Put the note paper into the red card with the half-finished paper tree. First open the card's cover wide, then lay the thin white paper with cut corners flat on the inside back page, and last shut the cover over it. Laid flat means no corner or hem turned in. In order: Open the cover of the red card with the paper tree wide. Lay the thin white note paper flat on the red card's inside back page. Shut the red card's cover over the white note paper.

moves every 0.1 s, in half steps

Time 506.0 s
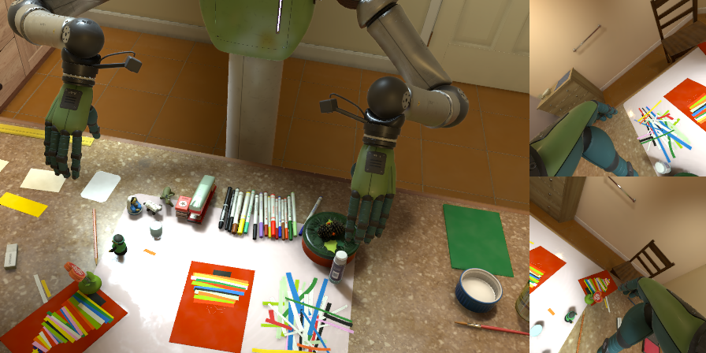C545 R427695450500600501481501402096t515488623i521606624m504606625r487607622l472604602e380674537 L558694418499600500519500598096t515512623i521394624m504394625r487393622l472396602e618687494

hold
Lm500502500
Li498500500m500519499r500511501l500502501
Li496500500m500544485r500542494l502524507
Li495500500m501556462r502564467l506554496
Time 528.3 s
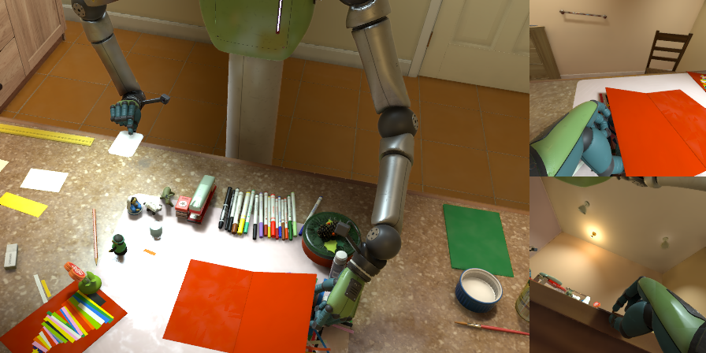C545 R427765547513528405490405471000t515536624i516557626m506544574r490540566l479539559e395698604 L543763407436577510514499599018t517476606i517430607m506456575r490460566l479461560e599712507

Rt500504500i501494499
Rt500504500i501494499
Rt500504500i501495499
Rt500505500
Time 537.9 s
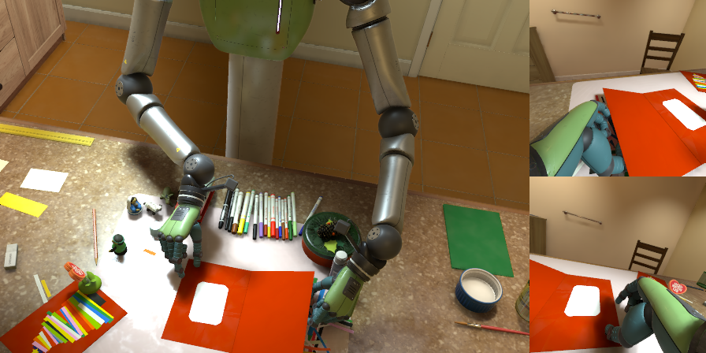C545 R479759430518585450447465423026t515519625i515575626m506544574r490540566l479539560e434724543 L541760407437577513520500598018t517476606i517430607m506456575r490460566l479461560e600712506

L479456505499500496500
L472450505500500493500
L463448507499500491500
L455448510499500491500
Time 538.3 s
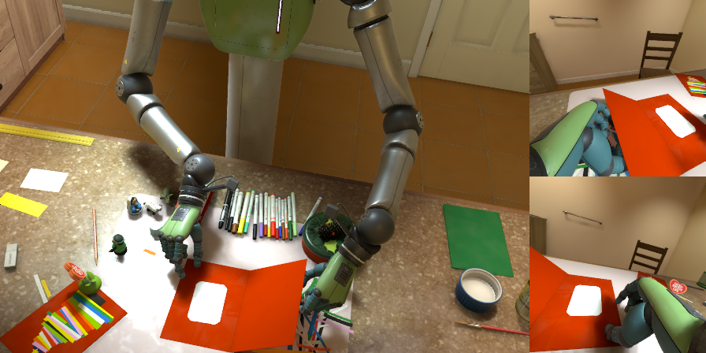C545 R479759430517585450447465423026t515519625i515575626m506544574r490540566l479539560e434724543 L535750409441580512520500598018t517476606i517430607m506456575r490460566l479461560e602710505

L453454509499500491500
L451460510499500491500
L446466511498500494500
L446472511498502494500
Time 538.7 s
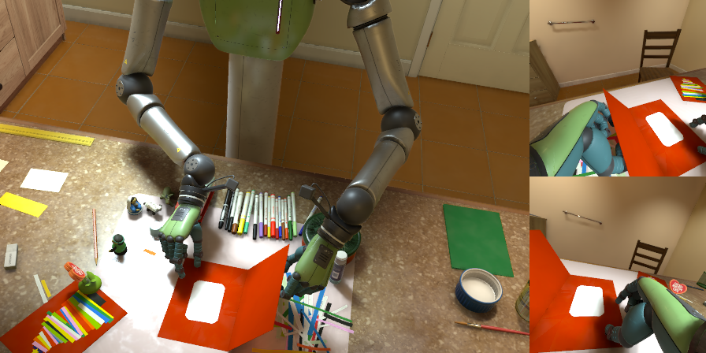C545 R479759430517585450447465423026t515519625i515575626m506544574r490540566l479539560e434724543 L525741411446583511520500598018t517476606i517430607m506456575r490460566l479461560e599710503

R497490502496500498500 L451480510
R497478507492502496500e489500508 L455484510
R505454507491504494500 L460490509
R516432501490504493500 L461492508
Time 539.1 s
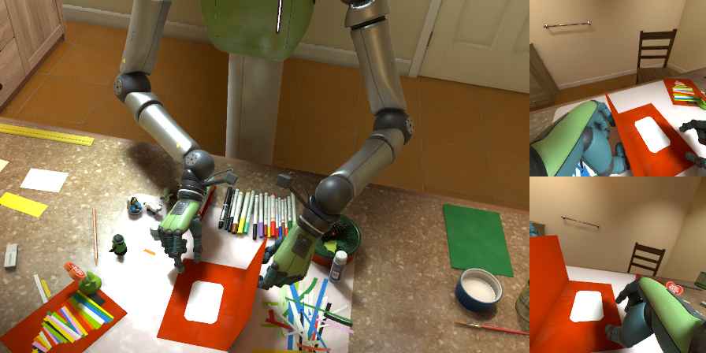C545 R479754431519582445444463426026t515519625i515575626m506544574r490540566l479539560e433724545 L515737413448585511521500598018t517476606i517430607m506456575r490460566l479461560e594711501

R532422497487504492500 L461496508
R540426494487504492500e525502487 L463498507
R543438494488504494500e527502483 L466502507
R535456495491502494500 L467504506
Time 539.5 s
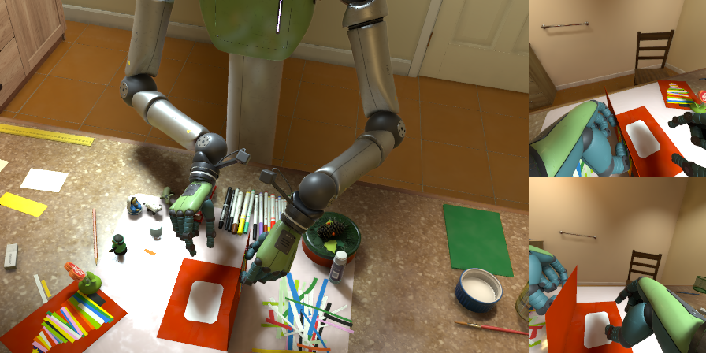C545 R487738429522575438440460431026t515519625i515575626m506544574r490540566l479539560e437725543 L507737414448584511521500598018t517476606i517430607m506456575r490460566l479461560e590712500

R525474497495502496500 L467506506
R513488498 L470506506
R504498499 L473506507
R497502500 L475506506
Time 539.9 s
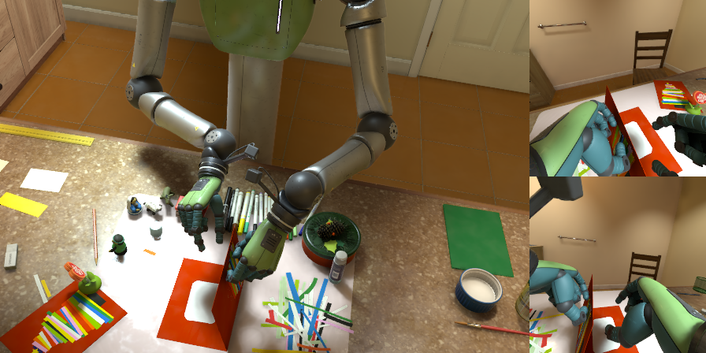C545 R490735429522574436439459432026t515519625i515575626m506544574r490540566l479539560e441725542 L500738416448584511521500598018t517476606i517430607m506456575r490460566l479461560e585713500

R488508501 L476508505
R485514503501498502500 L481508504
R481520504505498504500 L498500501
R478526503507498503500 L519492496t500504500i500497500
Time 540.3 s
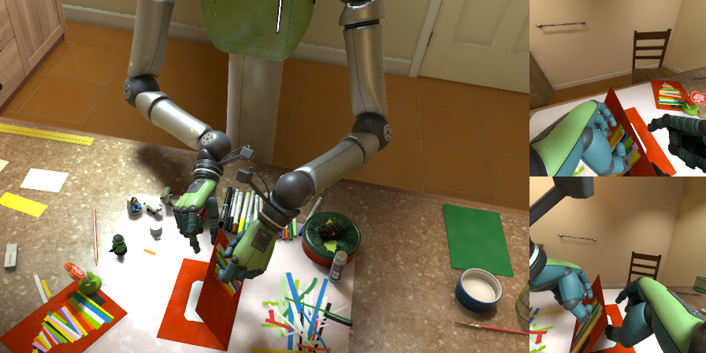C545 R488737429522574437440459431026t515519625i515575626m506544574r490540566l479539560e438725543 L496739417448584511521500598018t517476606i517430607m506456575r490460566l479461560e583714500

R475534503507498503500 L538482498t499509501i499492500
R473538504506498505500 L544474503t498514509i498486509
R475540503506498505500e478496503 L545470512t498515514i498483517e543490506
R478544501508496504500 L543468519t498517516i499482516e546490509
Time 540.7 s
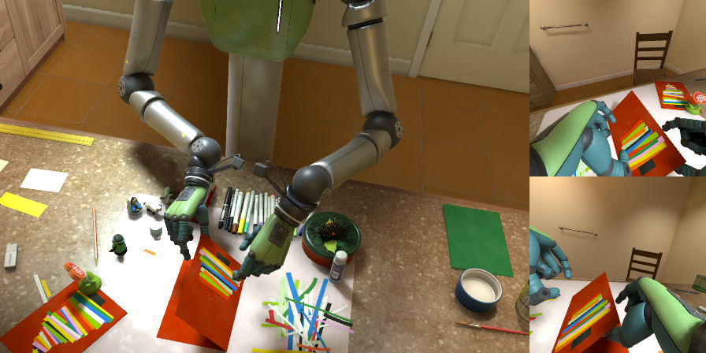C545 R482746430520578441442461428026t515519625i515575626m506544574r490540566l479539560e434724544 L506734417448584511521500598038t515489615i515415617m506456575r490460566l479461560e590712501

R483542500507496503500 L543466519t499518510i500487509
R487542502507498503500 L541466520t503518503i501486501
R491538501505500504500 L542466522t501512499i501490498
R494532499505498504500 L541466520
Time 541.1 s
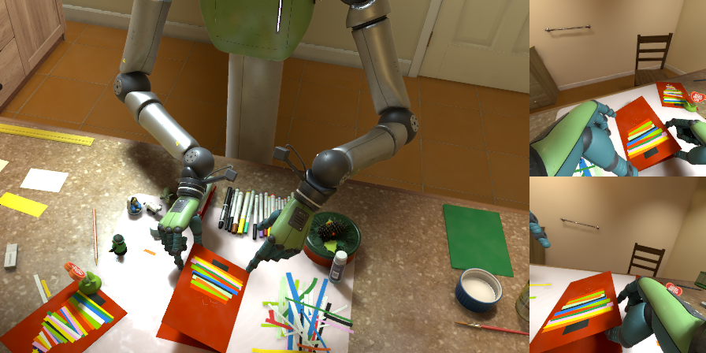C545 R479755430519582445444463425026t515519625i515575626m506544574r490540566l479539560e432724545 L515727422447584511520500598068t516510624i515397624m506456575r490460566l479461560e599710504

R497526500504498502500 L533472516
R496520501504500502500 L524480513
R497510510 L515490507
R495502518
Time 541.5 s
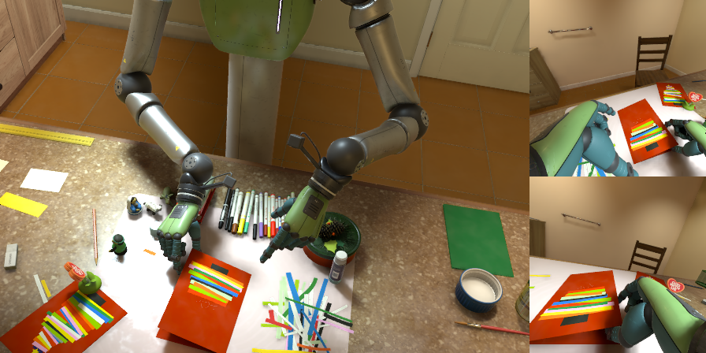C545 R478759431519583448446465424026t515519625i515575626m506544574r490540566l479539560e433724545 L521722424447584511520500598072t515512623i515394623m506456575r490460566l479461560e605709505

R493500522
R493500522
R495500523e484500516
R495500521
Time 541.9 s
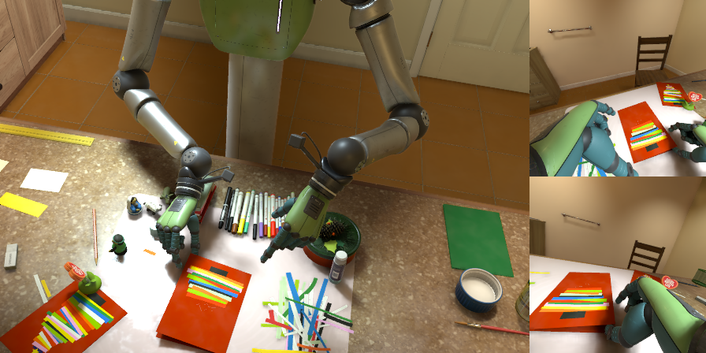C545 R477759436518583448445465424026t515519625i515575626m506544574r490540566l479539560e430725549 L521722424447584511521500598072t515512623i515394623m506456575r490460566l479461560e605709505

R498500511
hold
hold
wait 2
R500486500
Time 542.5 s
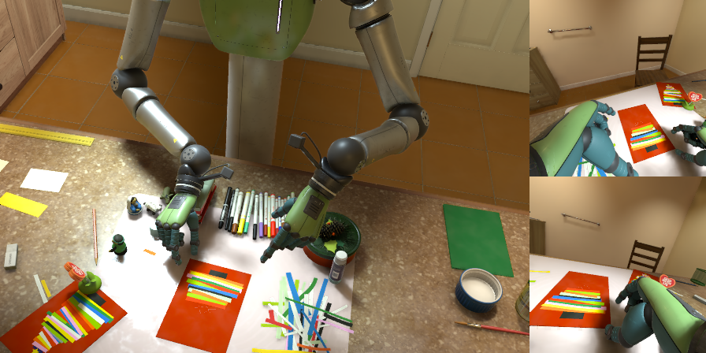C545 R476759438518583448445465424026t515519625i515575626m506544574r490540566l479539560e429725550 L521722424447584511521500598072t515512623i515394623m506456575r490460566l479461560e605709505

R498470501t500499500i500501500
R493452505496500501500t500493500i500507500
R489438508491500501500t500488500i500512500
R485432513490500503500t500483500i500516500e473492510
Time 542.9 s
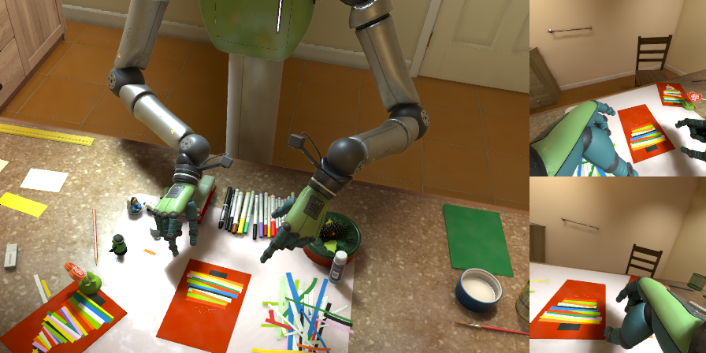C545 R475749439518582445446462425034t515513625i515581626m506544574r490540566l479539560e427724551 L521722424447584511521500598072t515512623i515394623m506456575r490460566l479461560e605709505

R482430515488500504500t500482500i500517500e470490509
R482430515487500502500t500482499i500517499e472492512
R482432515487500502500t500486498i500513497e475492513
R482432515487500502500e476492512
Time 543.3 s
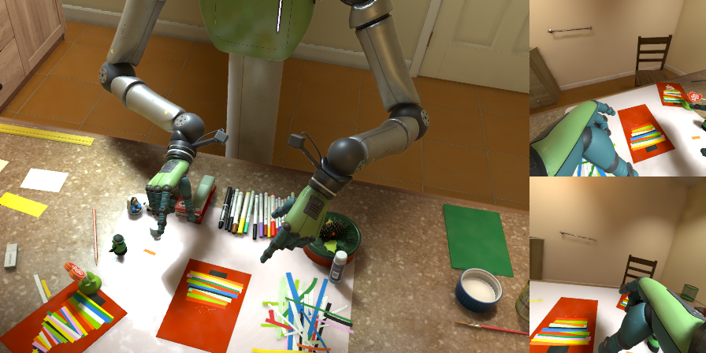C545 R471734442517577438447454429066t515491624i515602625m506544574r490540566l479539560e421722554 L521722424447584511521500598072t515512623i515394623m506456575r490460566l479461560e605709505

R482434515487500502500e478492511
R486450512490500503500e483494507
R490466507492500503500
R495484503
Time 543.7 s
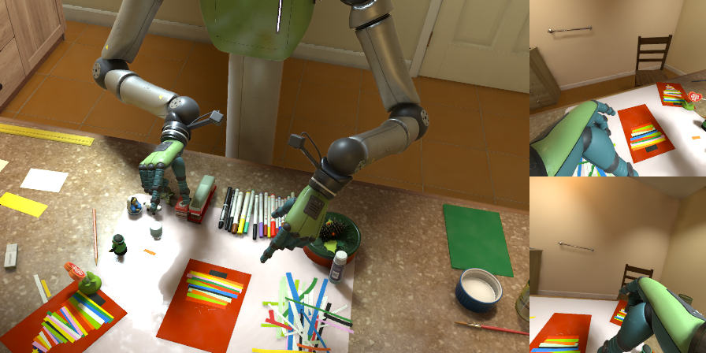C545 R468723444515572432447448433069t515488623i515601625m506544574r490540566l479539560e417721555 L521722424447584511521500598072t515512623i515394623m506456575r490460566l479461560e605709505

hold
R500500500
hold
hold
